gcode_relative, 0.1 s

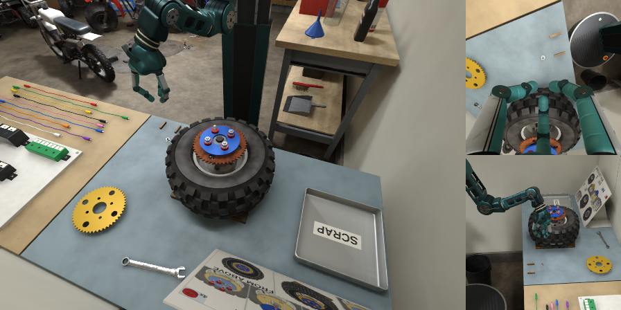R 498 -176 214, 1 0 -100, -57 82 0, 23, tips 0 -20 152, 17 10 152, -17 10 152. Base. Camera 1006 174 615, -63 -13 -77, -22 98 1

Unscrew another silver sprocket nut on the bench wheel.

G91 G1 X5.8 Y17.5 Z10.7 A0.0 B0.0 C-3.1 S22.9
